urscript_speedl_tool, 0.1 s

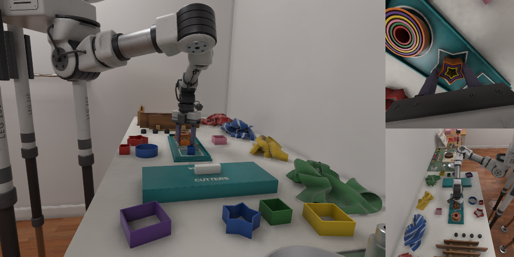R -21 240 889, 0 100 1, 90 0 -44, 54. Base. Camera 272, 1 21 98, 100 -4 0

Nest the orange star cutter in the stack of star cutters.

speedl(in_tool([0.000, 0.000, 0.000, 0.00, 0.00, 0.00]), a=5)
rq_move(95)
set_base([0.000, 0.000, 0.00])
